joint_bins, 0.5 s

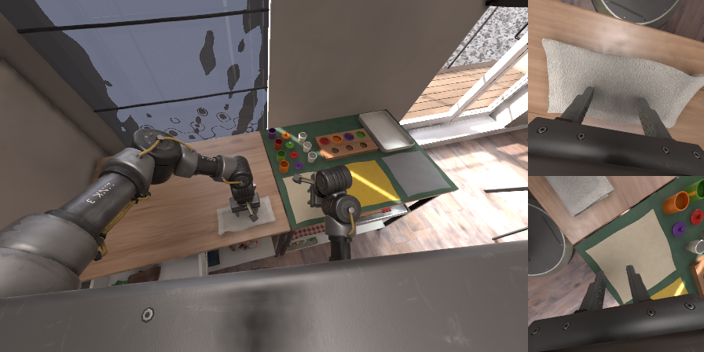R joints -1 -9 4 123 -18 -108 -69, 419 -214 893, 24 4 -97, 95 -19 23, 34. L joints 70 -2 -124 75 -53 -11 -2, 436 35 761, 0 0 -100, -14 99 0, 69. Torso joints 851. Base. Head -6 57. Camera 120 -7 1533, 54 -5 -84, -10 -99 0

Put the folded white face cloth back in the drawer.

128 128 128 128 128 128 128 78 121 126 125 118 134 126 123 168 128 128 128 128 128 128
